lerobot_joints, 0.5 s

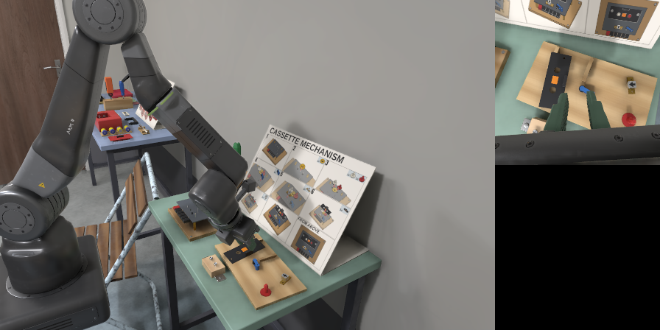R joints 24 37 101 54 30 88, 504 -144 91, 49 22 -84, 40 -92 -1, 25. Torso joints 483. Camera 165 -759 607, 44 80 -40, 88 -47 2
{"j1.pos": 24.2, "j2.pos": 37.1, "j3.pos": 101.1, "j4.pos": 53.8, "j5.pos": 29.8, "j6.pos": 87.6, "grip.pos": 23, "t1.pos": 482.6}

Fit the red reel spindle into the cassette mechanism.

{"j1.pos": 33.5, "j2.pos": 43.2, "j3.pos": 95.5, "j4.pos": 53.4, "j5.pos": 27.9, "j6.pos": 89.5, "grip.pos": 23, "t1.pos": 482.7}
